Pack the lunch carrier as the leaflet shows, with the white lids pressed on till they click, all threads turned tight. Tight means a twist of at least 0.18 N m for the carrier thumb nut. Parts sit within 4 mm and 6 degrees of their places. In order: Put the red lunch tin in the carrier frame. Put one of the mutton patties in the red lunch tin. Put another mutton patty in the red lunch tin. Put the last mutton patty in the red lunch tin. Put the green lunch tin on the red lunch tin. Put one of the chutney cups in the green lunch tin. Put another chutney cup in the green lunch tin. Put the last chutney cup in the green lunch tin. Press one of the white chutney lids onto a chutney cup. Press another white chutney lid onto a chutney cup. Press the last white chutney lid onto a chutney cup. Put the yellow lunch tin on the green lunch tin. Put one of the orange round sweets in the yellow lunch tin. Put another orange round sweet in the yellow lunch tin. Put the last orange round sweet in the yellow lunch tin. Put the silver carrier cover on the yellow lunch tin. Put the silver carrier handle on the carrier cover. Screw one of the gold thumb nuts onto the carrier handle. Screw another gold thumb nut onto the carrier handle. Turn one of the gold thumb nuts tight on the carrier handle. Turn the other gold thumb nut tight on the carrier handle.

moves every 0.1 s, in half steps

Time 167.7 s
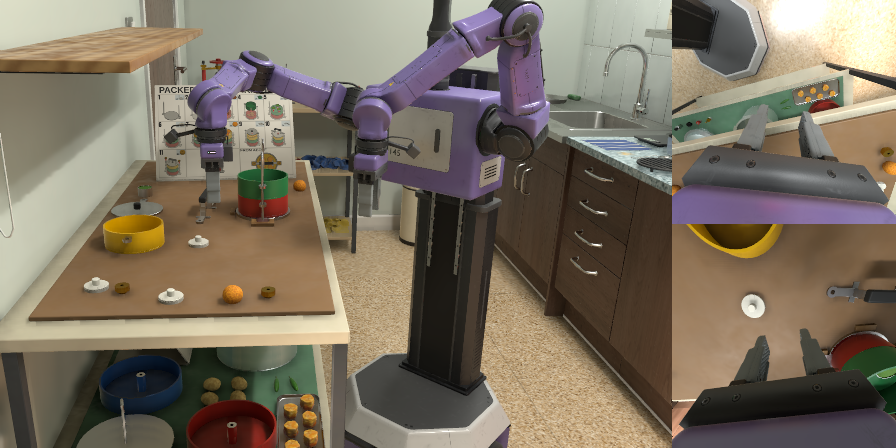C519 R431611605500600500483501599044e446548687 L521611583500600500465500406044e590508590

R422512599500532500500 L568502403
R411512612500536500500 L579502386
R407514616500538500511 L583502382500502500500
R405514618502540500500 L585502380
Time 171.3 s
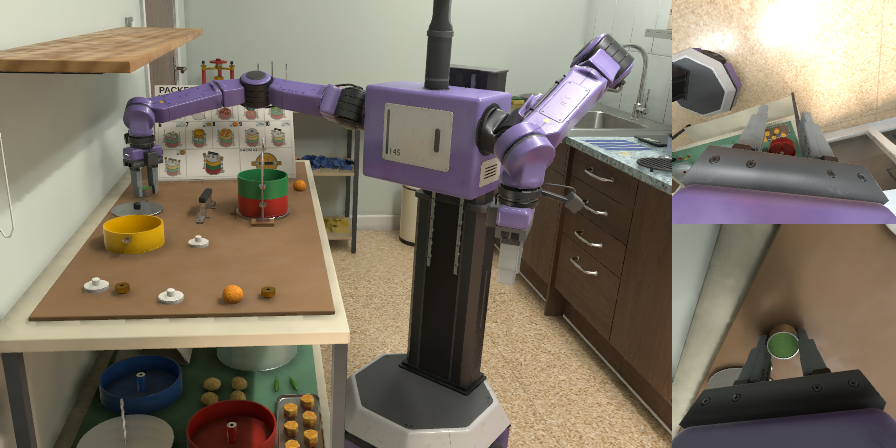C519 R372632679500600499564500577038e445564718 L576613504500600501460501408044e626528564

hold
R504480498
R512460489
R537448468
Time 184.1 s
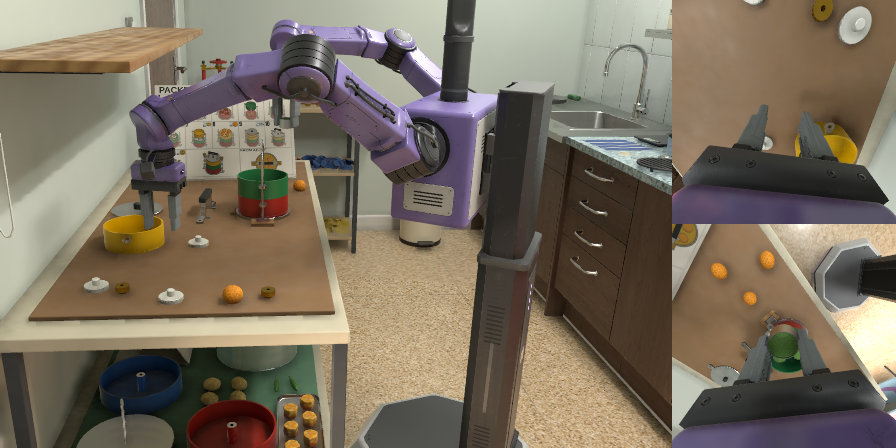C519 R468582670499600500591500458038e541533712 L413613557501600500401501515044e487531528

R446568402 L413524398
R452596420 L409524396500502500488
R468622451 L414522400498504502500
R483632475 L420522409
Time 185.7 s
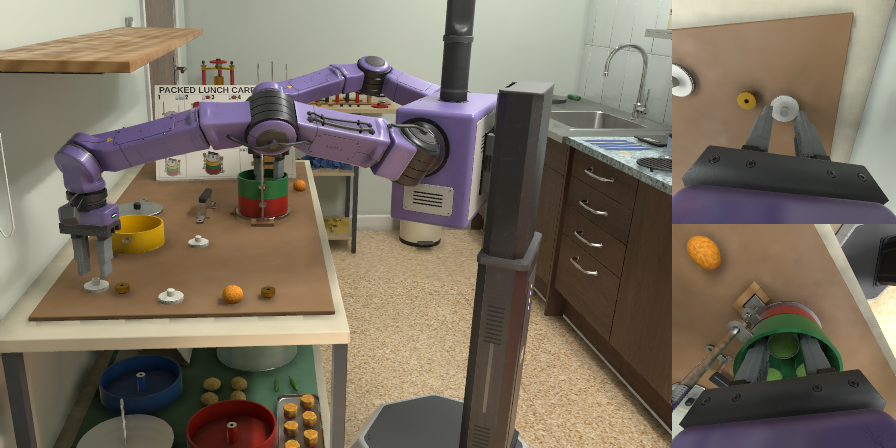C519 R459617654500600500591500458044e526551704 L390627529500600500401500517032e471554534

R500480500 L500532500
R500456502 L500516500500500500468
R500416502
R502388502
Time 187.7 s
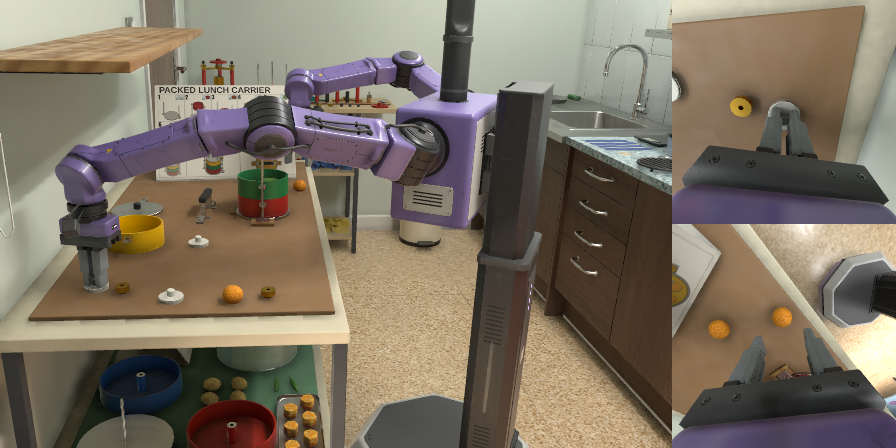C519 R476616699499600499591500458054e553550732 L389631529500600500401500517013e471556534

R502556508
R502526500
R500506498
hold
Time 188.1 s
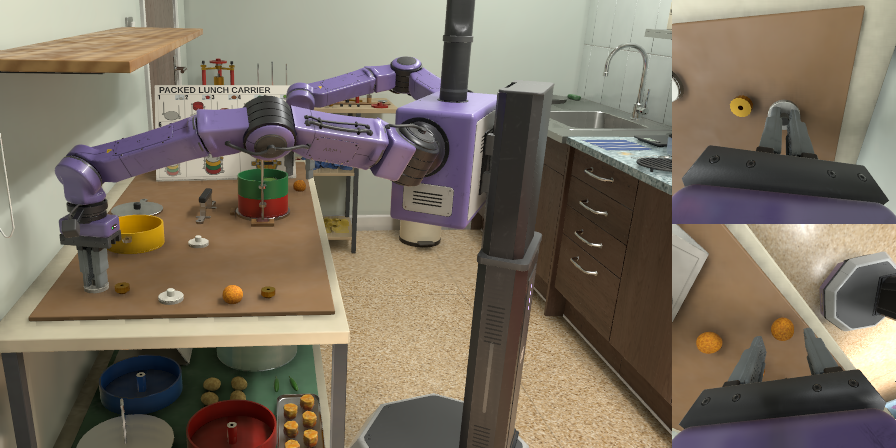C519 R477623699499600500591500458054e553553733 L389631529500600500401500517013e471556534

hold
L504480508500498500500
L509460520500494500500
L524452551500482500500
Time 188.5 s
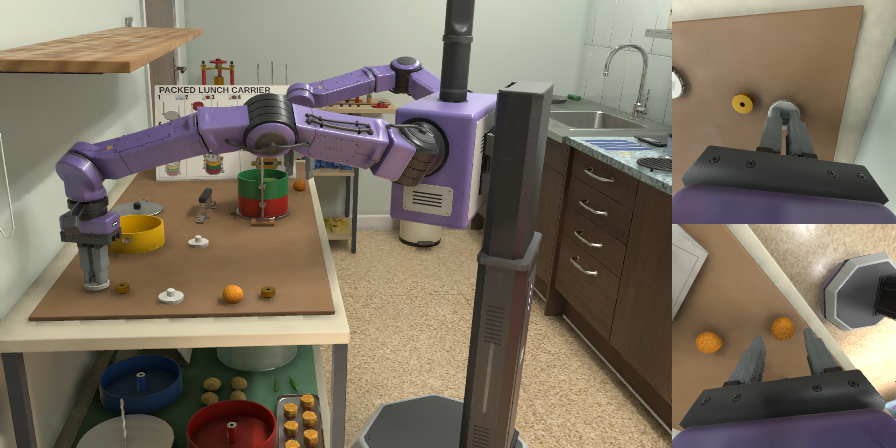C519 R476623699499600500591500458054e553553733 L390629530500600500401500516013e471554534

L542456582500468500500
L557464614500456500500e534418503
L566466629502450498500
L570466637502448498500
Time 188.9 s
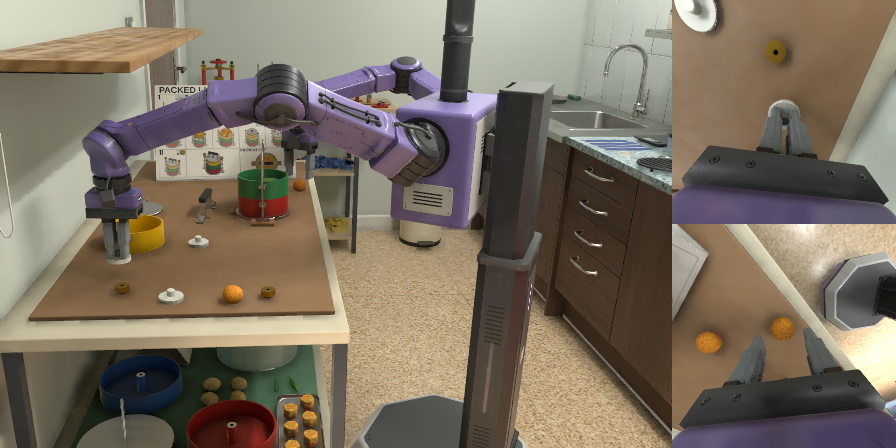C519 R477623699499600500591500458054e553553733 L398622547500600500400500494013e477541534

L570466637502448498500
L570466639500448498500
L570466639500446498500
L570466639500446498500
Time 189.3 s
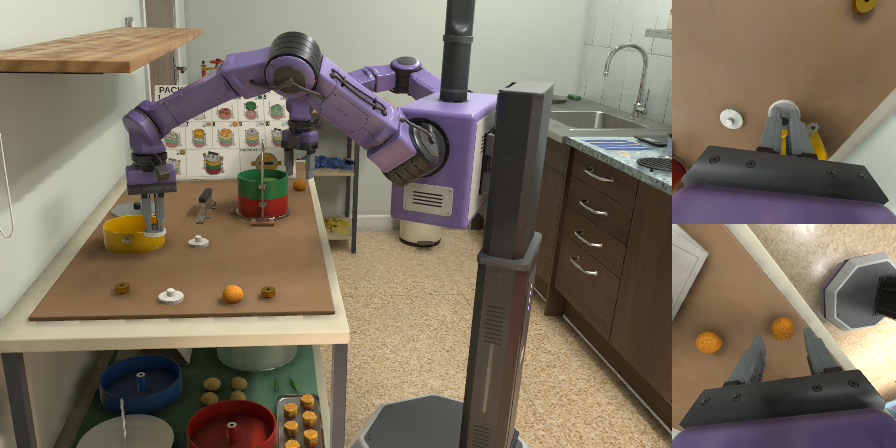C519 R476623699499600500591500458054e553553733 L409616570500600500407500464013e482528544

L570466639502446498500e531448577
L568466639502448498500e531454579
L568466641502448498500e534460585
L568466641500448500500e538464590
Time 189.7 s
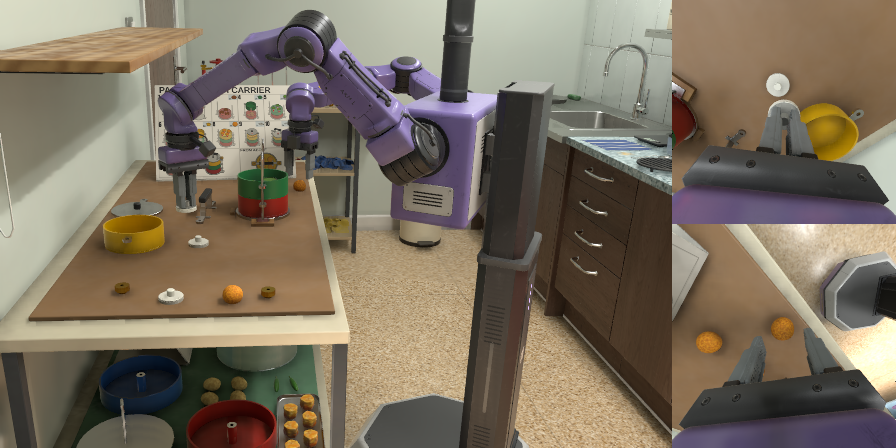C519 R476623699499600500591501458054e553553733 L421611593500600500422500437013e488519557

L570468641500446500500
L570468641500446500500
L570466639502446498500
L568466639502448498500
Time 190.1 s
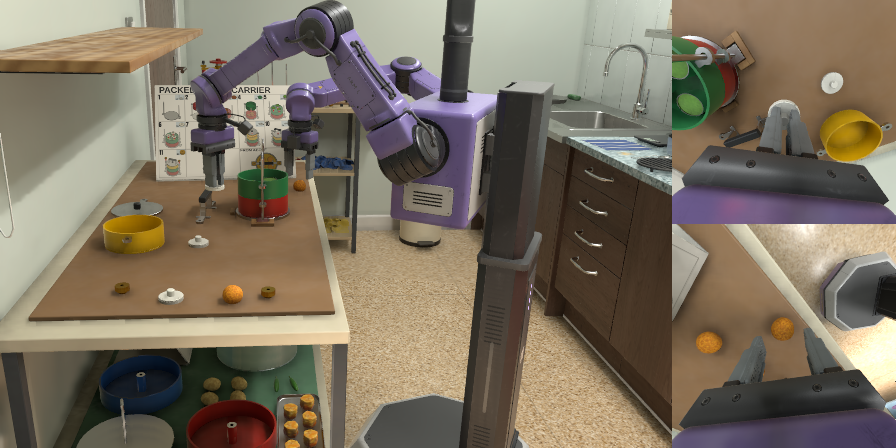C519 R477623699499600500591500458054e553553733 L433605617500600499446500416013e495514573

L568468637502448498500
L564472629502452500500
L559480618502456500500
L544504588502466500500
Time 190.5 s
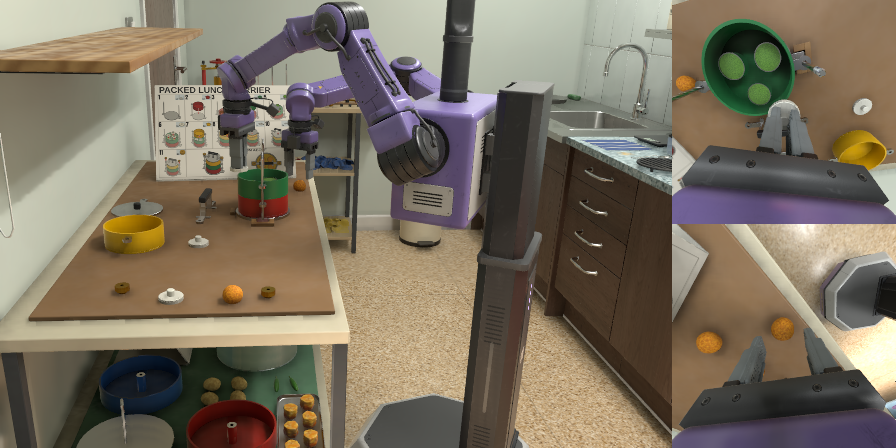C519 R477623699499600500591501458054e553553733 L444600639500600500473500404013e503514588

R500500500 L530528557500478500500
L513532527500488500500
L505520512
hold
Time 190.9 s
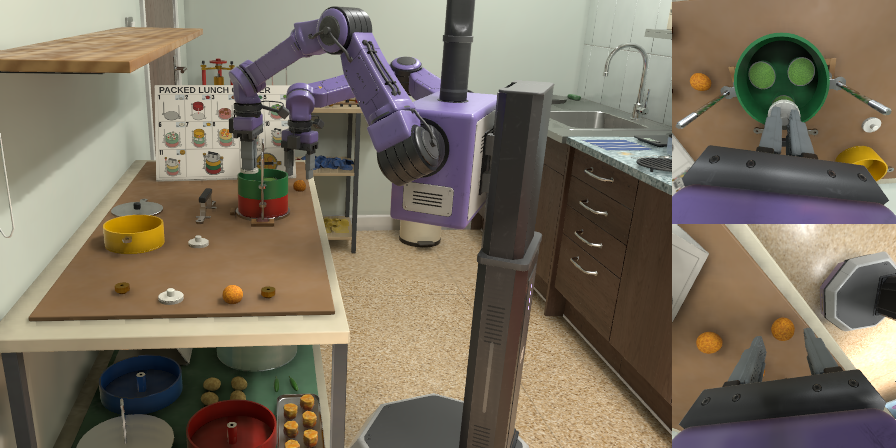C519 R476623700499600500591500458054e553553733 L448604647500600500483500401013e504517594

hold
hold
L500516498
L500532498e482508497
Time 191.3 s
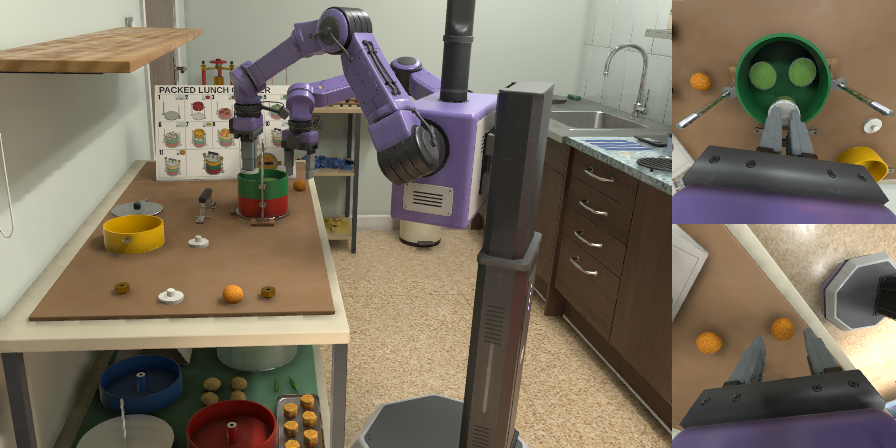C519 R477623700499600500591501458054e553553733 L448604647500600500483500401013e504517594

L500540498e476510495
L500536500e476510493
L500528498e484508497
L502526500e490508502
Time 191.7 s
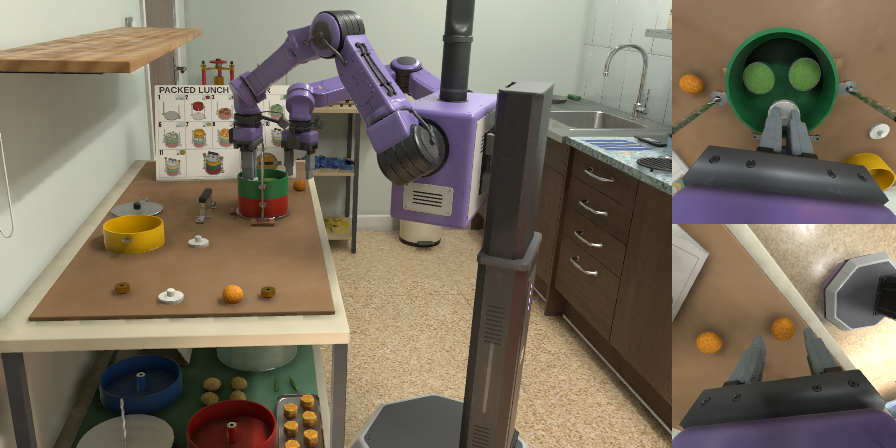C519 R476623699499600500591501458054e553553733 L448611647500600500483500401013e501519593

L500524500e492508504
L500526500e494510506
Le494508506
R496502500500500498500
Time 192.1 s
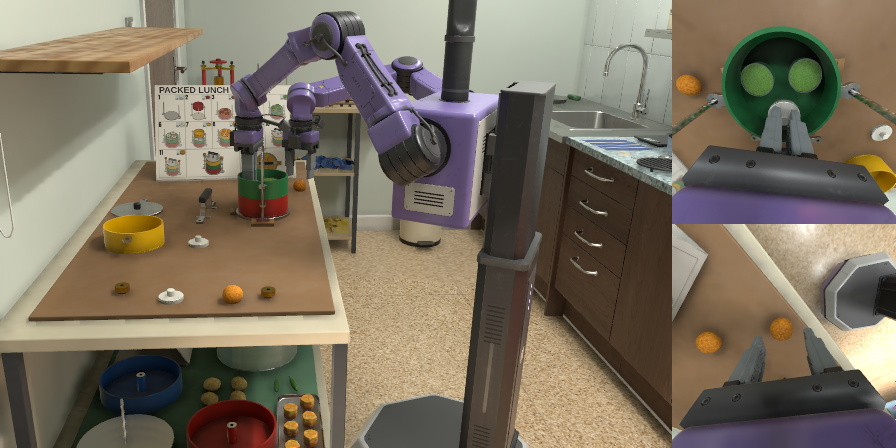C519 R477623699499600500591501458054e553553733 L448612646499600500483500401013e500519593

R496502502 L500512500
L500502500
L500490500
L500480500
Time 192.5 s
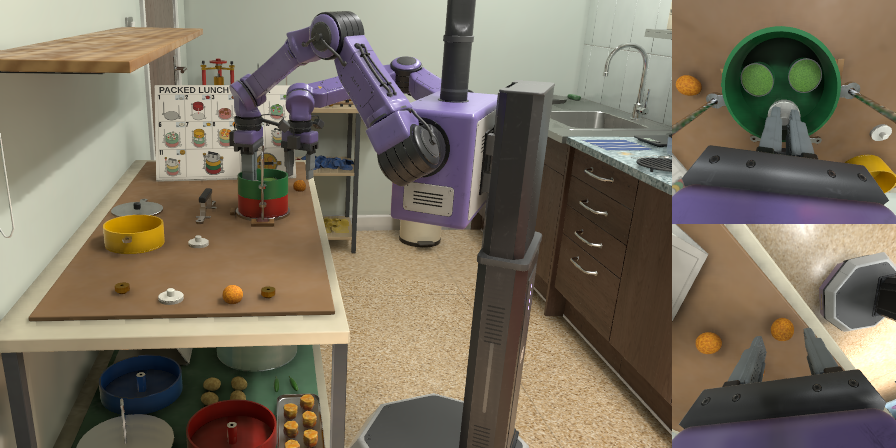C519 R477623700500600500591500458054e552553733 L448612646500600500483500401013e500519593

L500478500
hold
hold
hold
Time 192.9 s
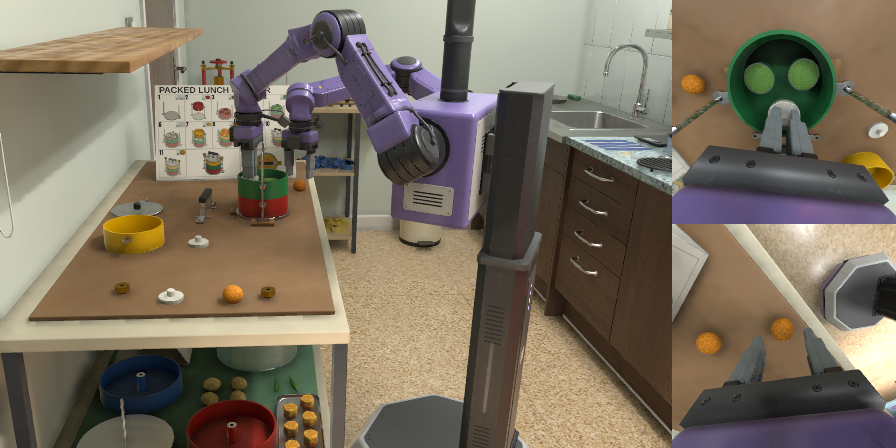C519 R477623700500600500591500458054e552553733 L448609647500600500483500401013e501518592

hold
hold
L500508500
L500516500
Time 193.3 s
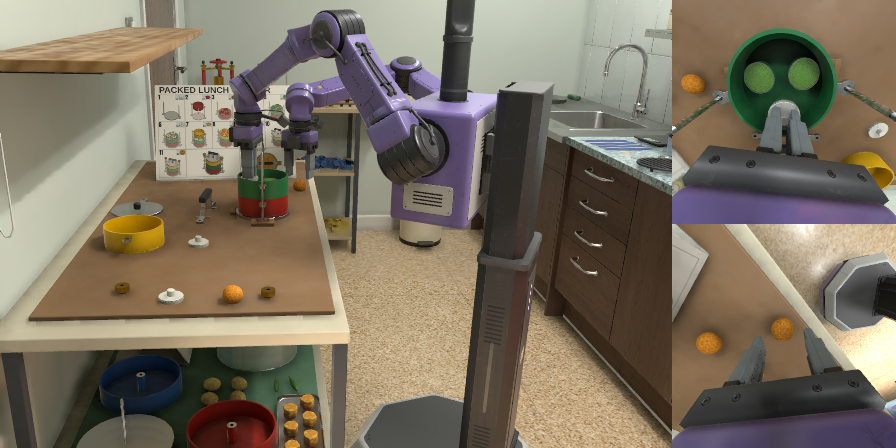C519 R477623700500600500591500458054e552553733 L448609647500600500483500401013e501518592

L500516500
L500508500500500500512
hold
hold
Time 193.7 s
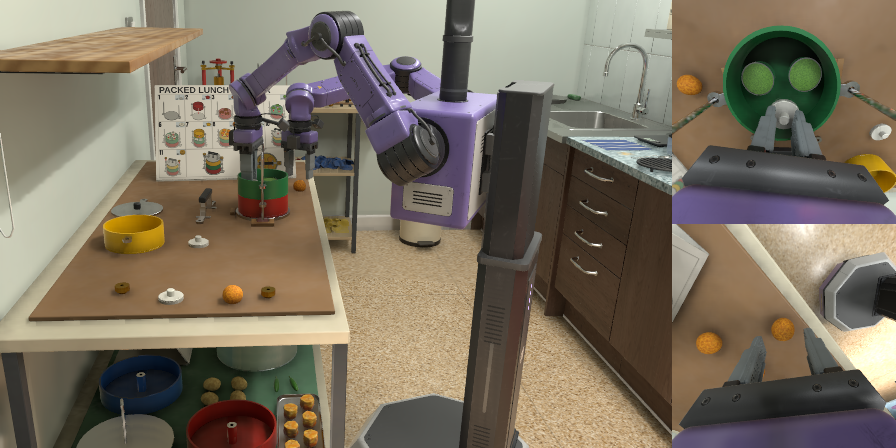C519 R476623700500600500591500458054e552553733 L448611647500600500483500401025e500519593

hold
L500496500
L500476498
L498450490500502500500
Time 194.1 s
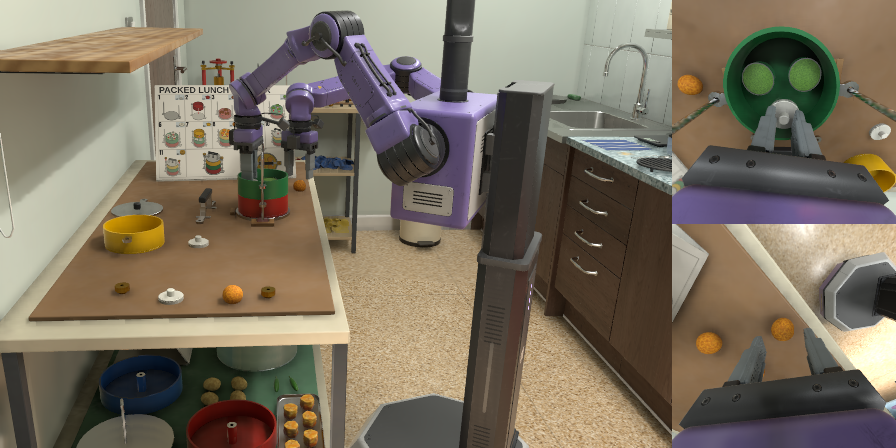C519 R476623700500600500591500458054e552553733 L448611647500600500483500401025e501518593

L490426460500506500500
L481422423500512500500
L471444385500518500500
L466476361500522498507
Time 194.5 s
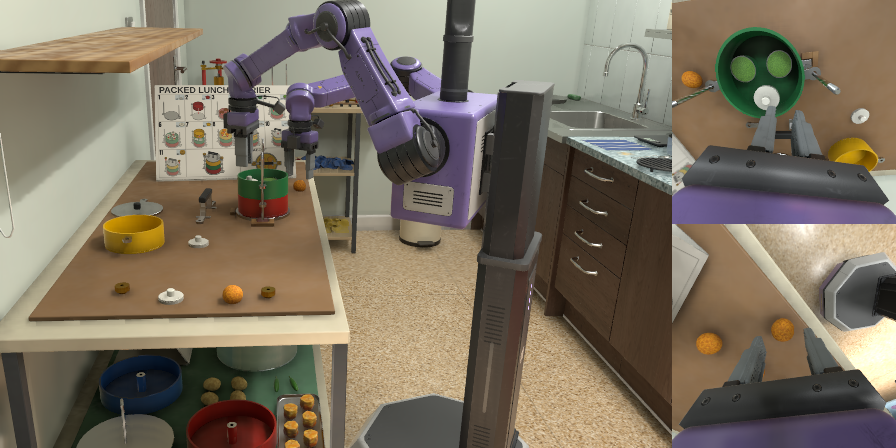C519 R477623700500600499591500458054e552553733 L445598636500600500477500403025e503513583

L463500347500526498500
L463510345500526498500
L463512343500526500500
L463514343498526500500
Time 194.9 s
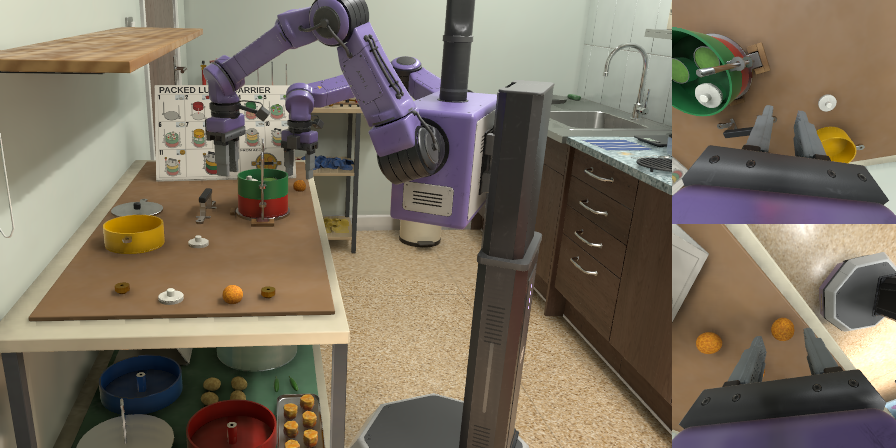C519 R476623700500600500591500458054e552553733 L439599614501600501465501406032e501509566

L463514343498526500500
L463512343498526500500
L461512344498526500500e494518400
L461512344498526500500
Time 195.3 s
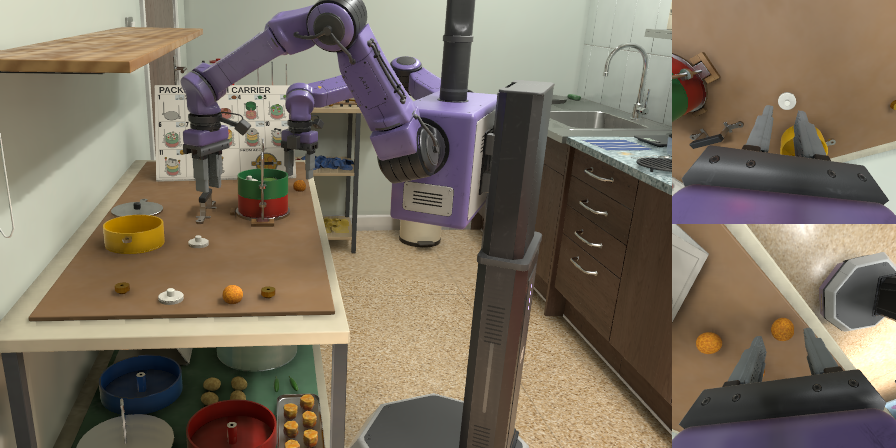C519 R477623700500600500591500458054e552553733 L432601584501600501449501414032e500511549

L461514342498526500500
L463514341498524502500
L463514341498524502500
L467518343498526502500e500544418
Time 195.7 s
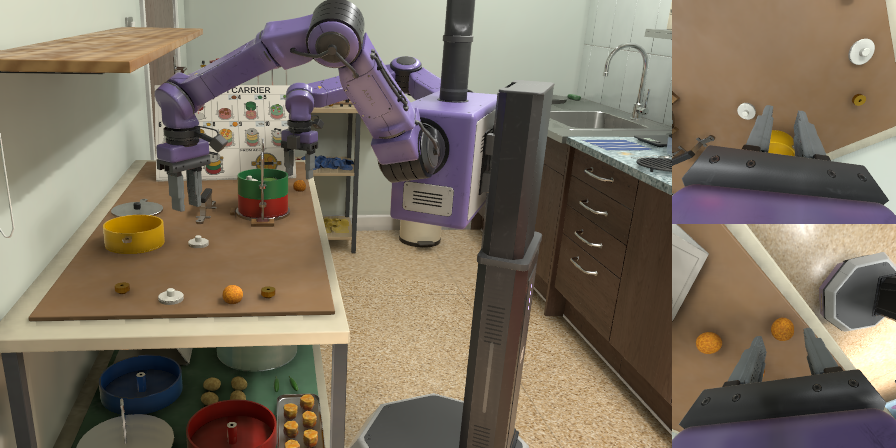C519 R476623700500600500591500458054e552553733 L426603558500600501437501422032e500516534

L473528343498528500500
L483542345498528500500e499538440
L502560354498528500500e501520470
L516574371498528502500e498504496
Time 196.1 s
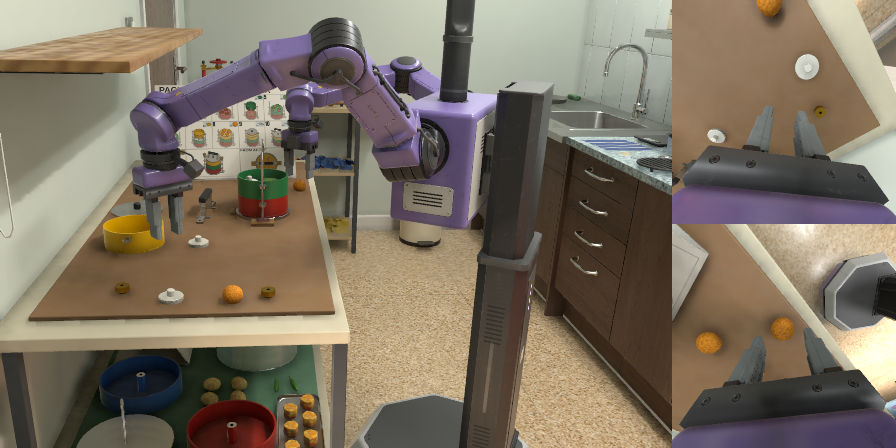C519 R476623699500600500591500458054e552553733 L423609532501600501425501434032e500523522

L526578407498522502500e491498512
L525570441496516502500e485496521
L517548471e485496519
hold
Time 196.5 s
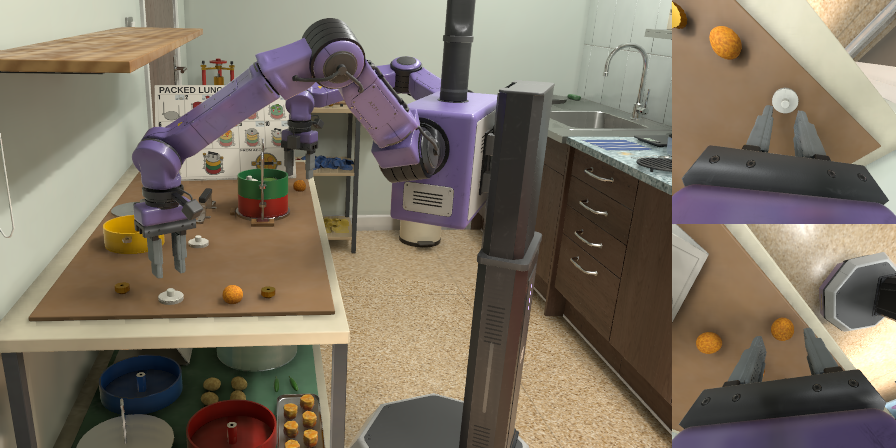C519 R477623700500600500591500458054e552553733 L427622519500600500418500442032e498523524

L502506498
L500500500500500500500
hold
hold
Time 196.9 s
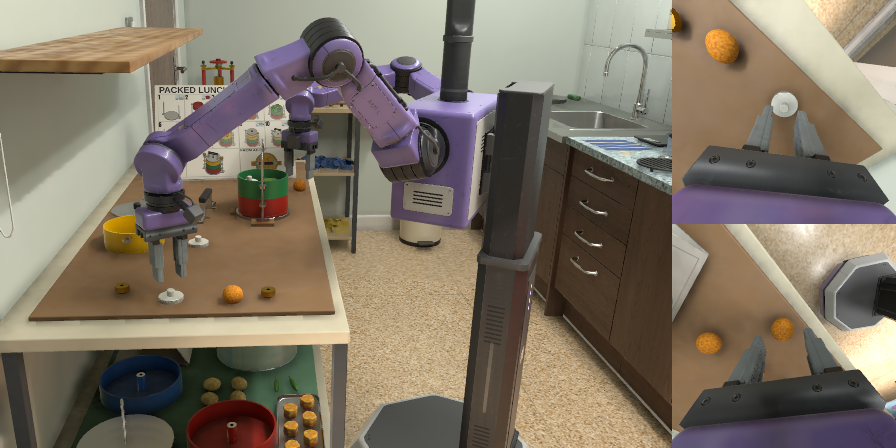C519 R477623700500600500591500458054e552553733 L427622519500600500418500443032e498523525

L500518500e488504509
L500534498e479508515
L500548498e473514513
L500546498
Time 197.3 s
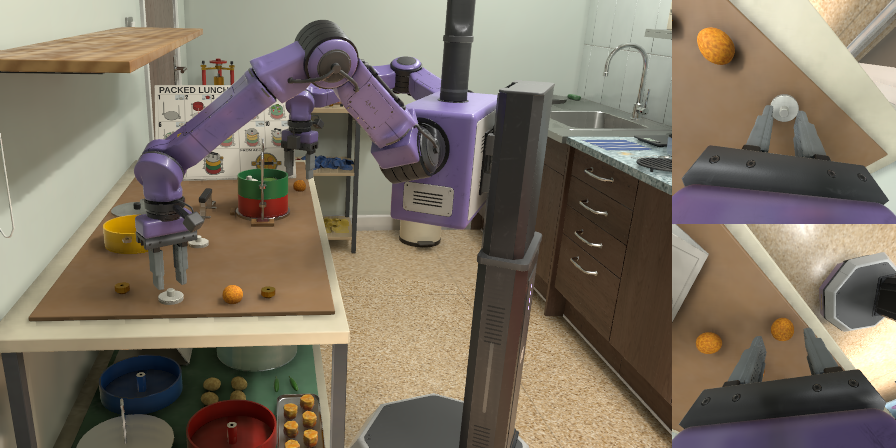C519 R477623700500600500591500458054e552553733 L427627519500600500418500443032e495524527

L500534500
hold
hold
hold
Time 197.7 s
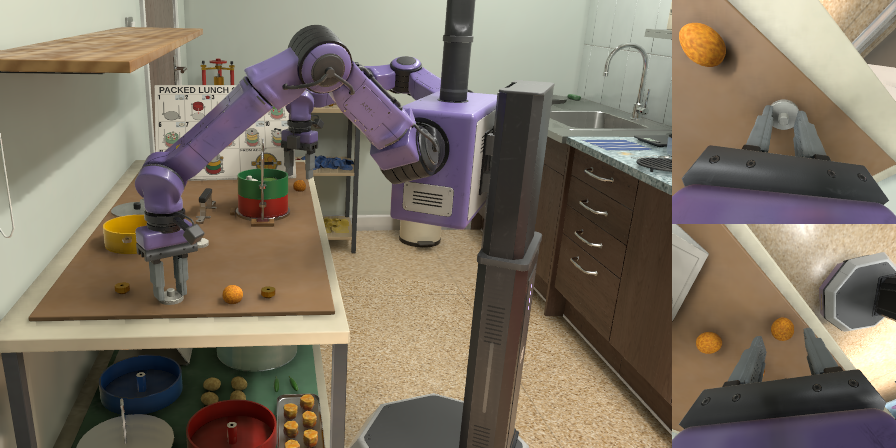C519 R477623700500600500591500458054e552553733 L427631519500600500418500443032e493525527

R500500500 L500500500500500500468
hold
hold
hold
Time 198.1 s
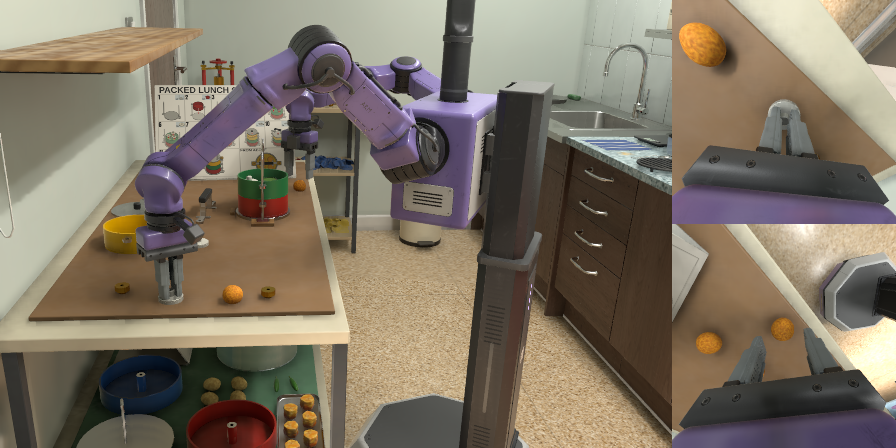C519 R477623700500600500591500458054e552553733 L427631519500600500418500443013e493525527

hold
hold
L500476504
L503452514500502500500
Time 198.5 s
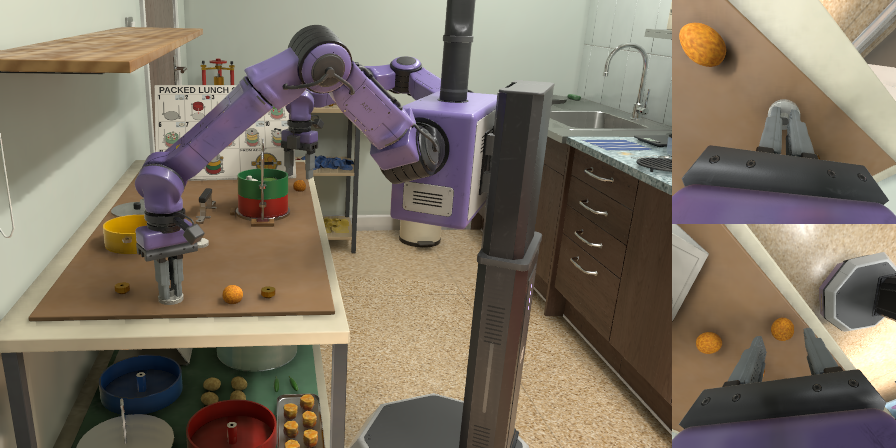C519 R476623699500600500591500458054e552553733 L427631519500600500418500443013e493525527

L508438548500508500500
L514442585500514500500
L519452621500520500500
L522462637500522498500
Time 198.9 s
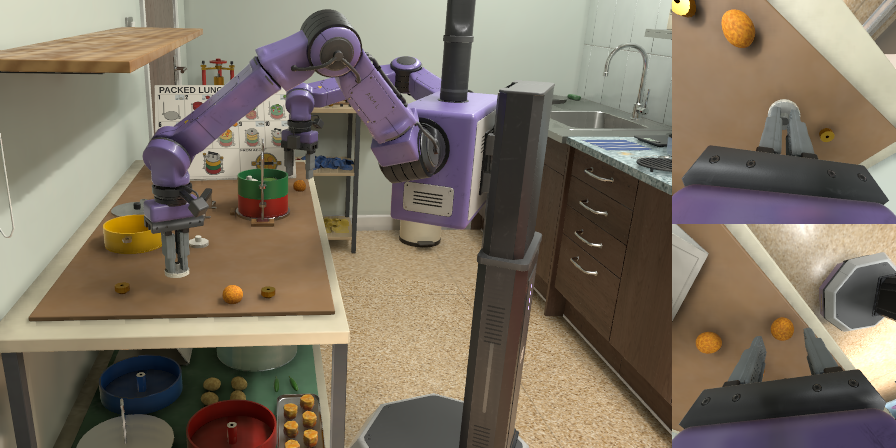C519 R477623699500600500591500458054e552553733 L429621530500600500415500448013e498518532

L524466647500524498500
L524468649502524498500
L524468649502524500500
L524468649502524500500
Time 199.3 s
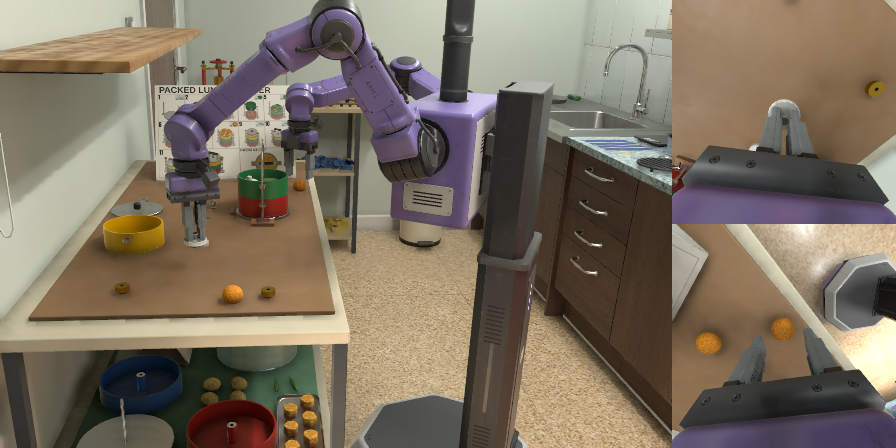C519 R477623700500600500591500458054e552553733 L433615555500600499408500461013e500512543

L524470649502524500500
L525470651502524500500
L525470651502524500500
L525468651502524500500
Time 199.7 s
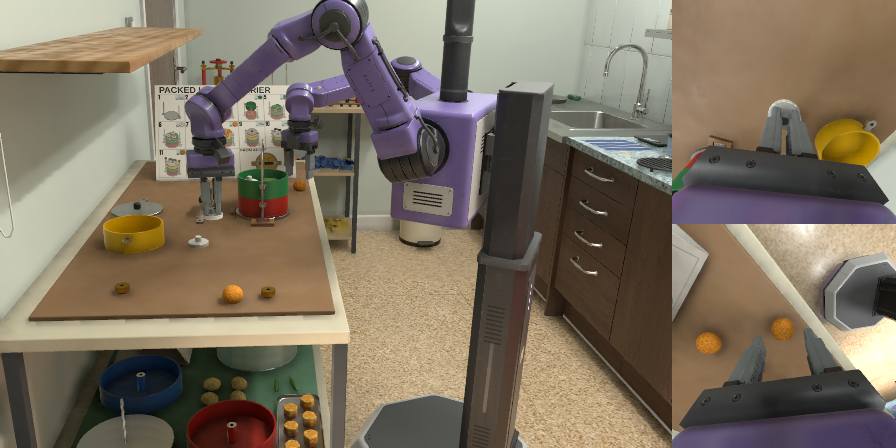C519 R476623700500600500591500458054e552553733 L437610581500600499403500474013e502509553

L525468651502524500500
L525468651502524498500
L526468649502524498500
L528470649502524500500
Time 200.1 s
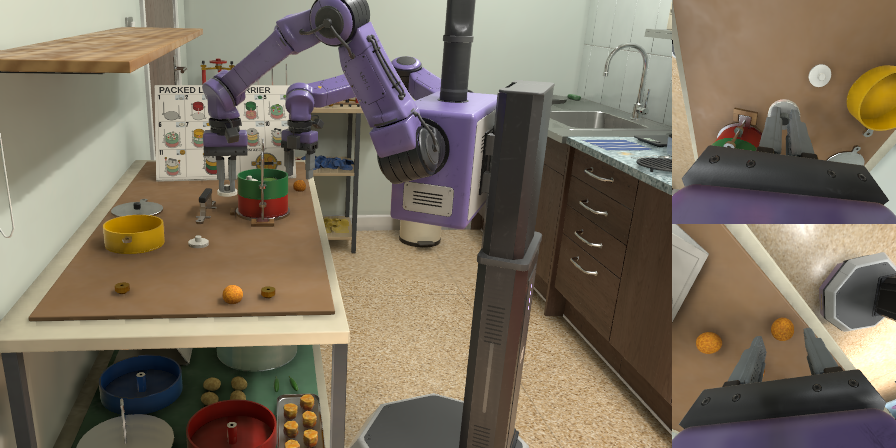C519 R477623700500600500591500458054e552553733 L441605606500600499401500488013e501509565

L534472649502524500500
L542474648502524500500
L550476644502524500500
L556480642502524500500
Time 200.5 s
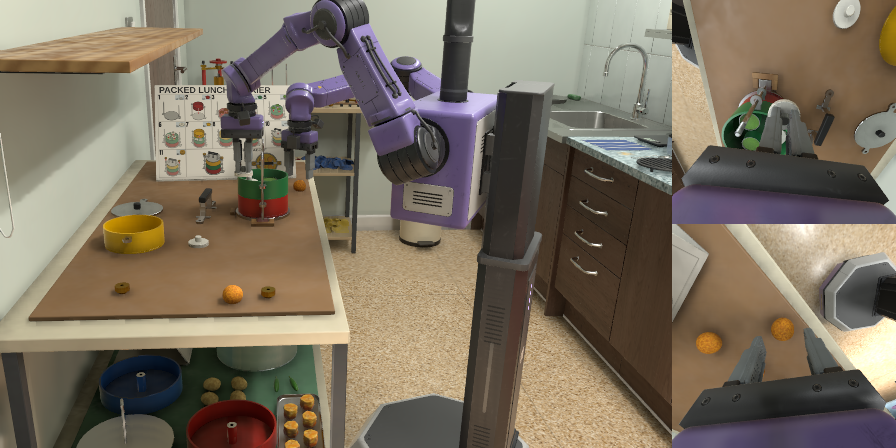C519 R477623700500600500591500458054e552553733 L448600631500600499400500502013e502511577

L562486631502524500500
L563494617502522500500
L550518586502516500500
L532538553500510500500
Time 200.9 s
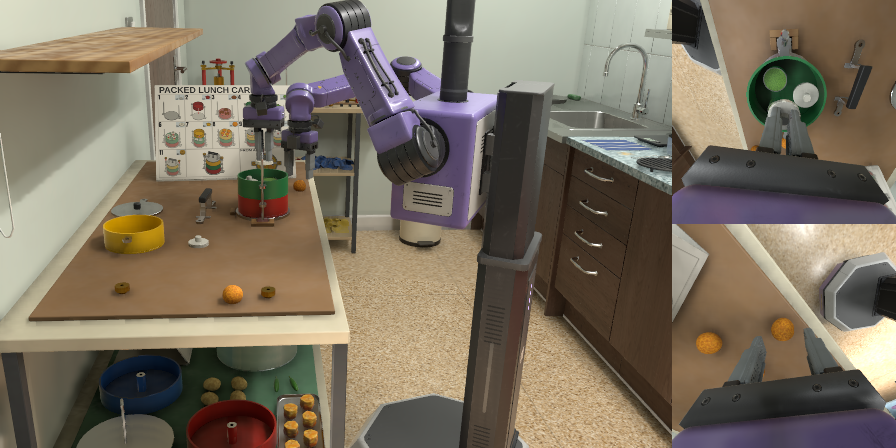C519 R477623700500600500591500458054e552553733 L458599652500600500401500515013e504514588

L515538523
L504522508
hold
hold
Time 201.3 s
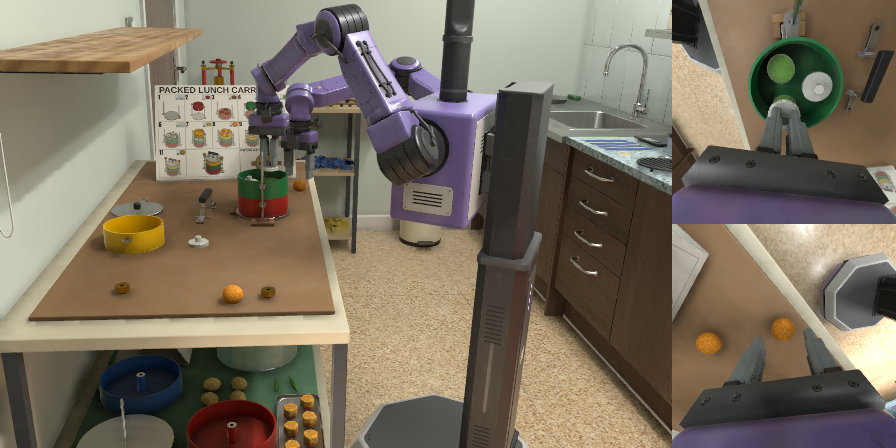C519 R476623700500600500591500458054e552553733 L460604655500600500401500517013e503516591

hold
L500516498
L498532498
L500540498
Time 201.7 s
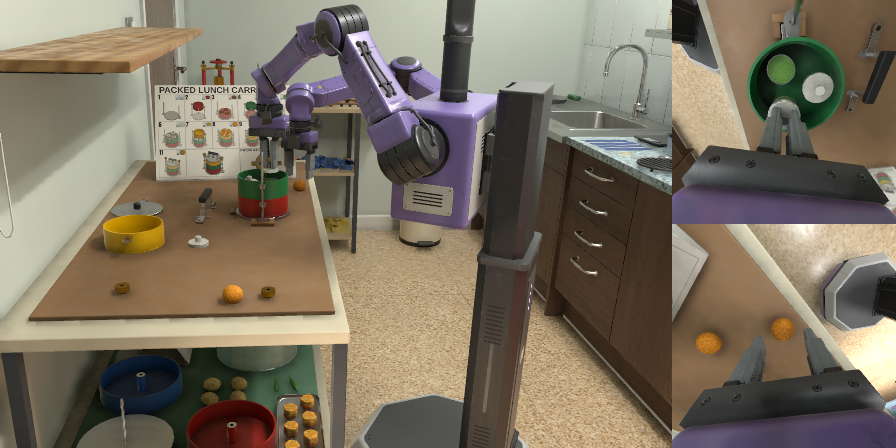C519 R477623700500600500591500458054e552553733 L460606655500600500401500517013e502517591

L500536500
L500528500
L500526500
L500524500
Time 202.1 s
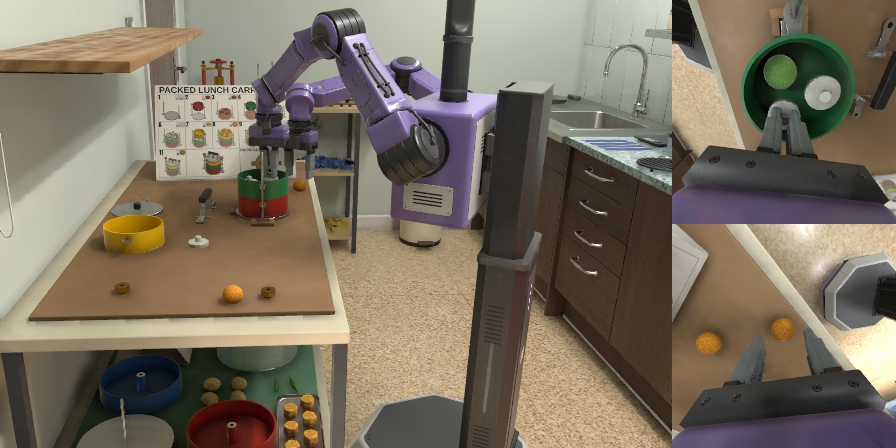C519 R477623700500600500591500458054e552553733 L460612655500600500401500517013e501518593

L500524500
L500526500
L500524500500500498500
L500514500
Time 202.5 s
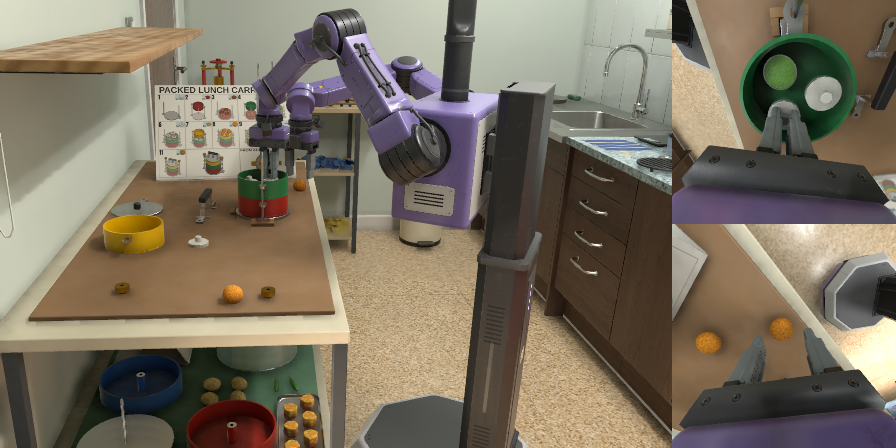C519 R477623699500600500591500458054e552553733 L460612655500600500401500517013e501518593

L500502500
L500490500
L500480500
L500478500
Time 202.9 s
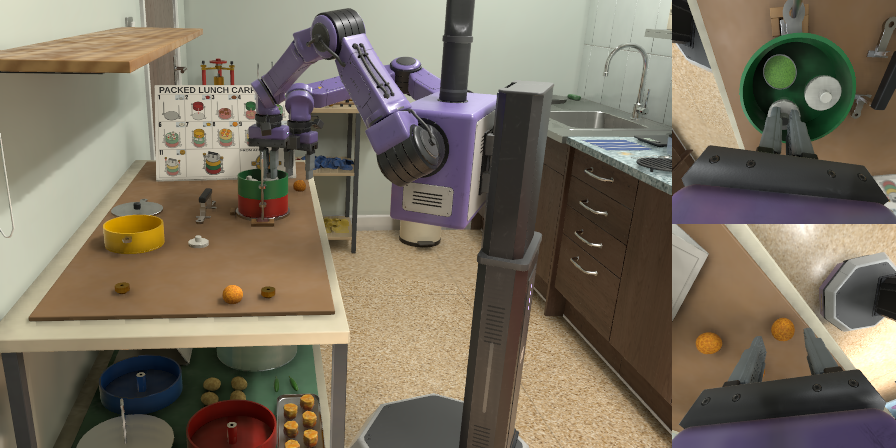C519 R476623700500600500591500458054e552553733 L459611655501600500401501517013e501518592

hold
hold
hold
hold
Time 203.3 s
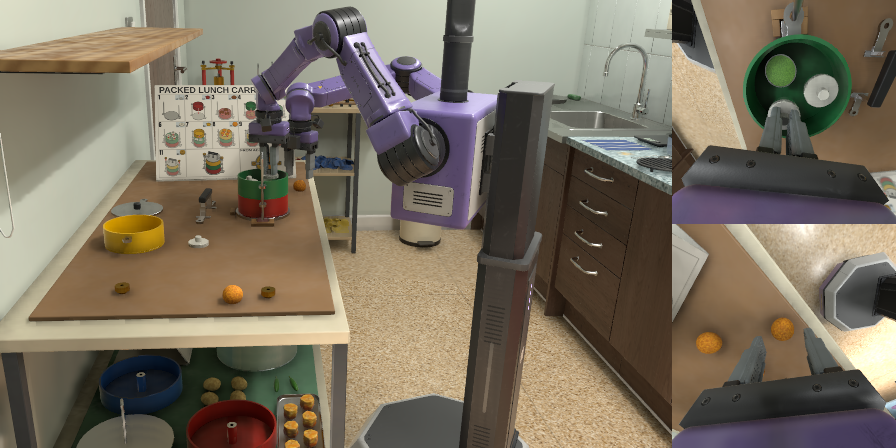C519 R477623700500600500591500458054e552553733 L460609655500600500401500517013e502517592

hold
L500508500
L500514502
L500516502
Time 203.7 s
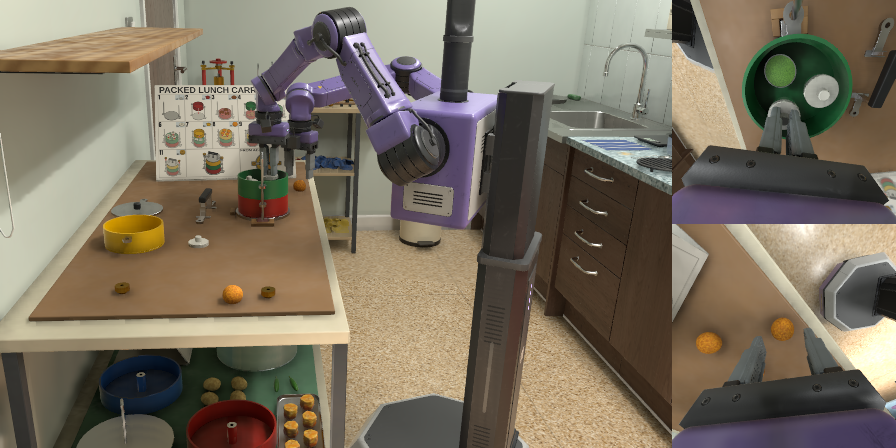C519 R477623700500600500591500458054e552553733 L460610655500600500401500517013e501518592

L500508502500500500512
hold
hold
hold
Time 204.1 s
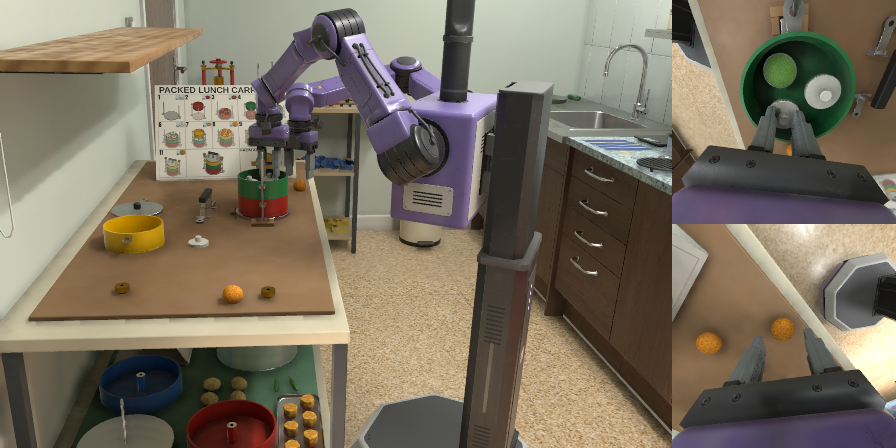C519 R477623700500600500591500458054e552553733 L460611655500600500401500517025e501518593

L500496500
L498478498
L493458488500502500500
L476452461500508500500
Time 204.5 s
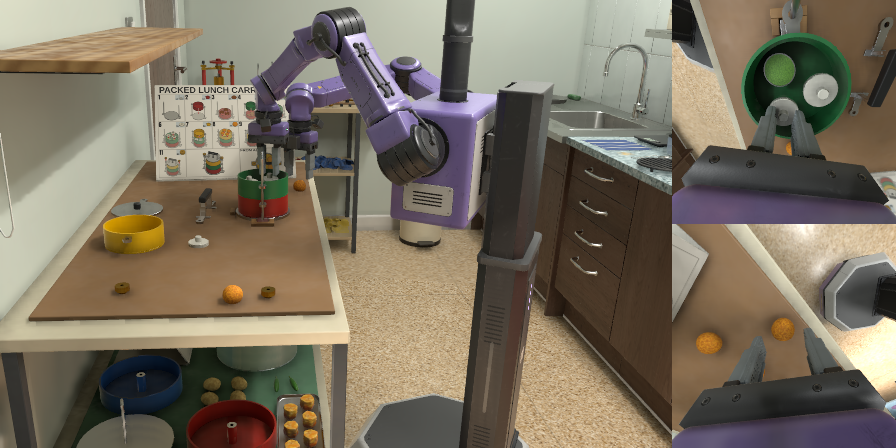C519 R476623700500600500591500458054e552553733 L459608655500600500401500517025e502517592

L459462428500516500500
L437478397500522500500
L427492375500526500507
L420498367500528500500
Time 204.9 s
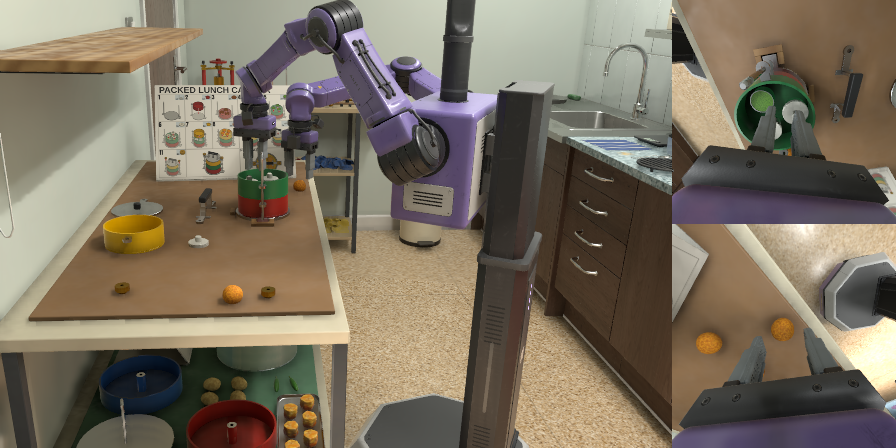C519 R477623700500600500591500458054e552553733 L450603640500600500404500528025e498514580

L420502363500528500500
L420504363498528500500
L422506361498528500500
L424516361498530500500
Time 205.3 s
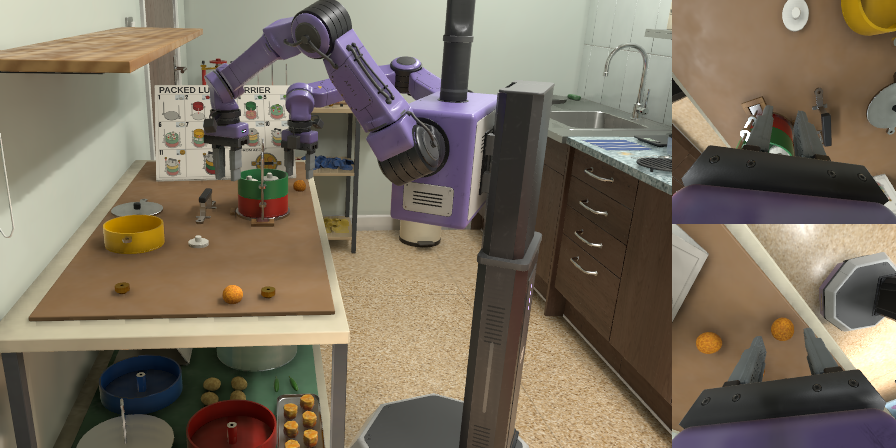C519 R477623700500600500591500458054e552553733 L437604617501600500410500543032e492515564

L430528361500532502500
L446554368500532502500
L463576383500530502500
L482588419498522500500
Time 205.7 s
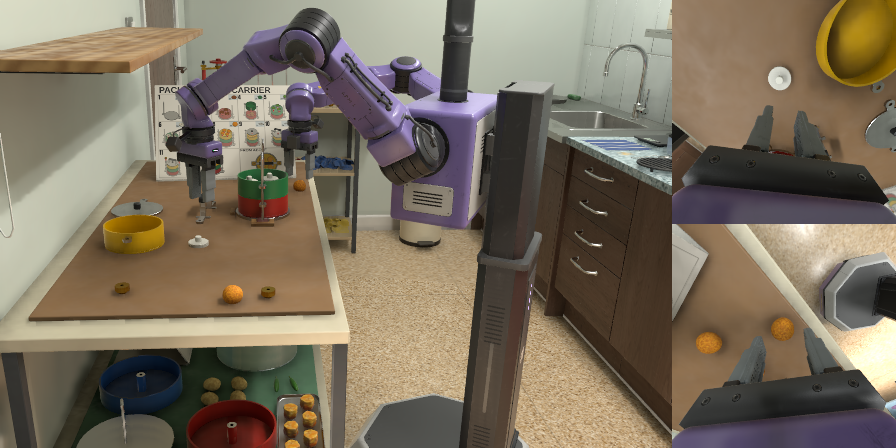C519 R477623699500600500591500458054e552553733 L427611594500600501420500559032e488520549

L494584456498514500500
L499556484
L502528498
hold
